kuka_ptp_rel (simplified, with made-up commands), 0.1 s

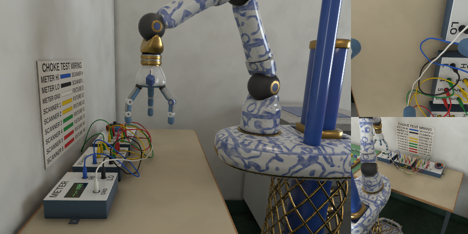R joints -28 19 -2 102 0 58 53, 460 191 1044, 1 -1 -100, 88 -47 1, 119, tips 0 -68 146, 59 34 147, -58 34 147. Torso joints 566. Base. Camera 418 959 1210, -4 -98 -21, -100 4 3

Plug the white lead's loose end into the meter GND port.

PTP_REL {A1 2.10, A2 -1.64, A3 0.83, A4 2.14, A5 -0.33, A6 -0.60, A7 -8.50}
GRIP(120.2)
